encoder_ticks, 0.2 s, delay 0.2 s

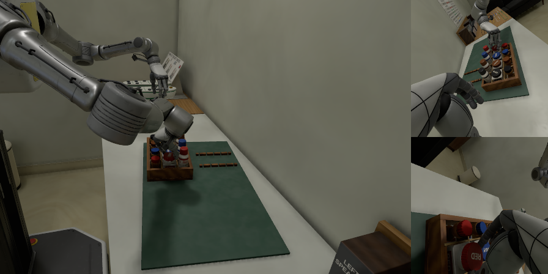R joints 50 55 -75 111 94 -38 -82, 536 -117 100, 35 24 -91, -55 84 0, 27, tips 13 19 134, 17 74 135, 7 48 68, -11 47 60. L joints 24 56 -19 111 84 -75 -34, 573 310 211, 0 0 -100, -34 94 0, 60, tips 12 -13 134, 26 -89 136, 7 -89 135, -11 -44 71. Torso joints 818. Base. Camera 310 -1050 636, 33 84 -43, 94 -34 7
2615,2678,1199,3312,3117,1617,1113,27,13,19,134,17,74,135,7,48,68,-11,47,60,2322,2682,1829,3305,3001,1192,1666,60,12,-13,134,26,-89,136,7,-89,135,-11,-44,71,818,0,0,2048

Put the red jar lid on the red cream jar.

2609,2671,1197,3303,3114,1620,1107,12,14,34,132,18,60,132,7,48,68,-11,46,60,2322,2682,1829,3305,3001,1192,1666,60,13,-13,134,26,-89,135,7,-89,135,-11,-44,72,818,0,0,2048
